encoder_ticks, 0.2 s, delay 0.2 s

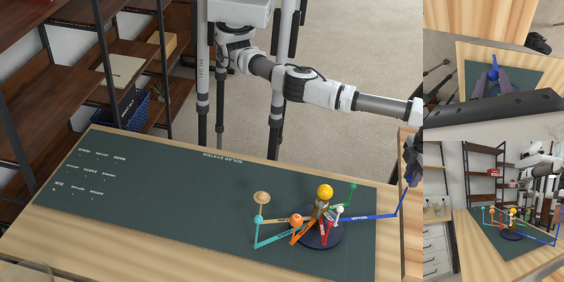R joints -40 102 -97 42 -76 95 -31, 574 601 197, -1 -1 -100, 93 38 -1, 23. Torso joints 636. Base. Camera 1542 305 1086, -72 -21 -66, -29 96 0
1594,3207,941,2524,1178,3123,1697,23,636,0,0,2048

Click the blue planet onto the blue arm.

1594,3203,940,2522,1176,3119,1696,0,636,0,0,2048
